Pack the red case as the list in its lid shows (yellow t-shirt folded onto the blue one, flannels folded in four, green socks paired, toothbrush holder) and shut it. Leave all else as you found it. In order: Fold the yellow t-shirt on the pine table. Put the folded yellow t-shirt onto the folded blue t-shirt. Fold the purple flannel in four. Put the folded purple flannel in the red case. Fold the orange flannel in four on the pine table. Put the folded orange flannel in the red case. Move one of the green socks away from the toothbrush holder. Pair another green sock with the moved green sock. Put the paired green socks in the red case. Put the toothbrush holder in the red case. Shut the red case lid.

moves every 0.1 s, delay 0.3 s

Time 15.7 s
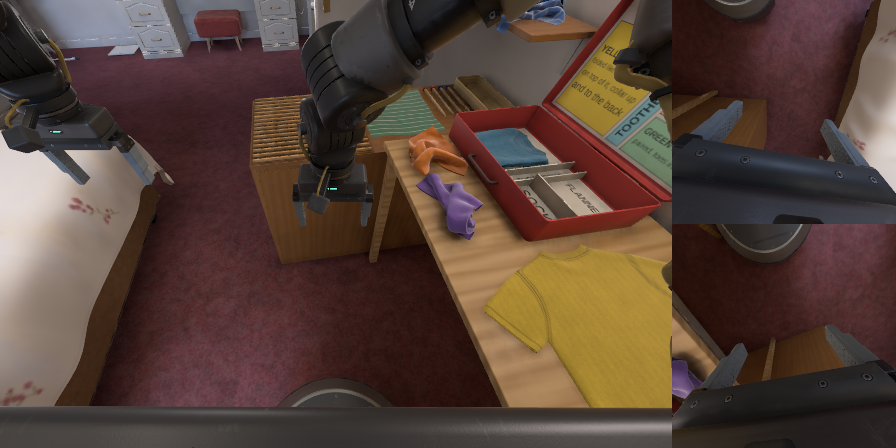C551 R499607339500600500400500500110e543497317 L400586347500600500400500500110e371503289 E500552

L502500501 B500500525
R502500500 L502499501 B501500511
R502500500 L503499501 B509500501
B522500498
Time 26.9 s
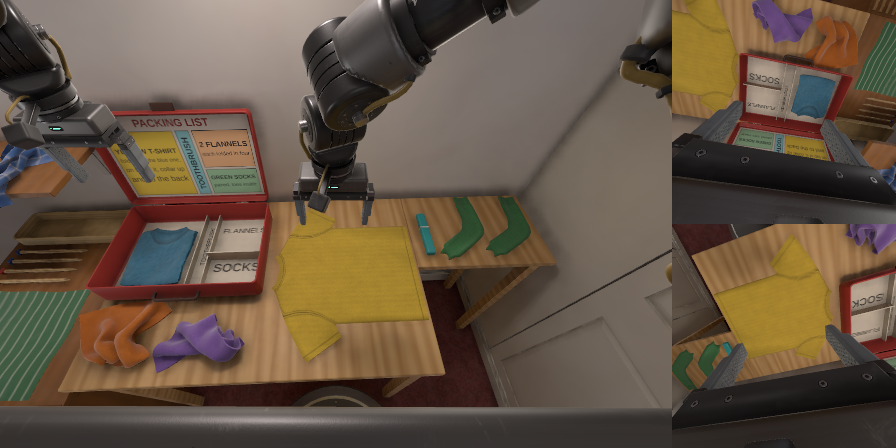C551 R500606339500600500400500500110e546496317 L401586347500600500400500500110e373502293 E500552

hold
R506502502500507500497
R511504505500514500493
R513506507500518500500
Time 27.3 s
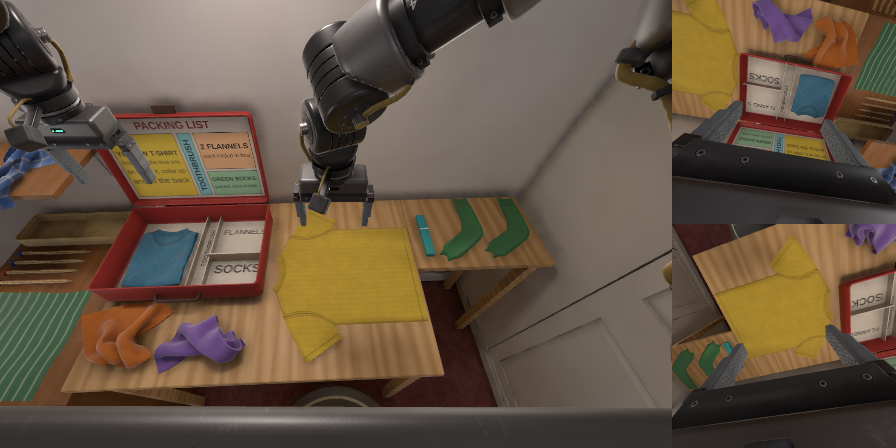C551 R500606339500600500400500500110e546497316 L401586347500600500400500500110e373503293 E500552

R513506508500518500491
R513506508500517500500
R513505507500517500496e515509509
R513505507500518500500e516510509
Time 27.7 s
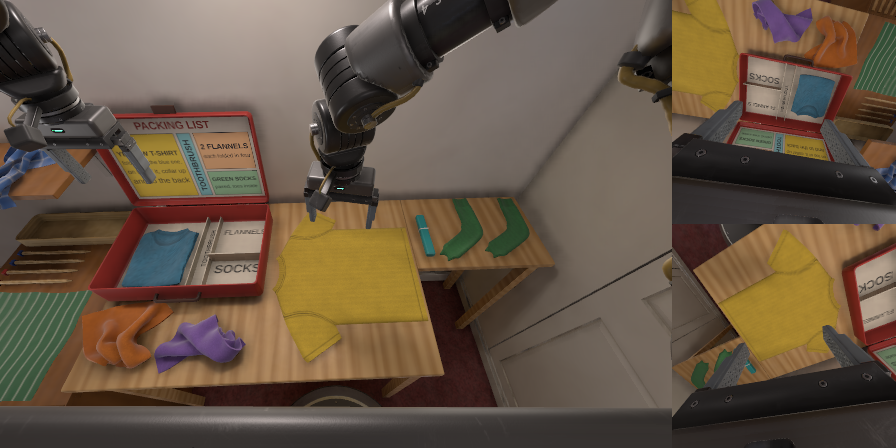C551 R504609342500600500403500522101e550499319 L401586347500600500400500500110e373502293 E500552

R513506508500518500497e516511509
R513506508500517500500e515511509 L501500500
R513506508500517500497e516512509
R512506507500518500500e514511507
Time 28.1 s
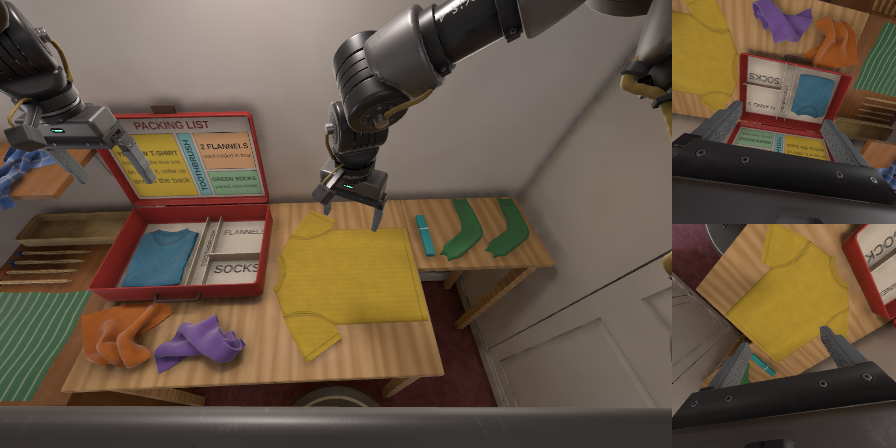C551 R510611345500600500411500546094e556503323 L401586347500600500400500500110e373502293 E500552

R512506507500518500496e512510506
R512505507501517500500
R512505507501517500497
R512506507500517500500
